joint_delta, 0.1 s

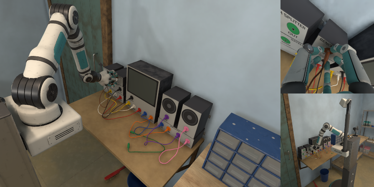R joints -38 50 112 46 -52 94, 652 280 196, 91 -1 -42, -14 -95 -27, 40, tips 0 -27 147, 26 -9 147, 17 23 147, -17 23 147, -27 -8 147. Torso joints 894. Base. Camera -96 -623 853, 63 55 -55, 69 -72 7

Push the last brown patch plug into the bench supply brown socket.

R500503498499499501484t500505498i492502496m496495497r504495497l507502496 B500500500
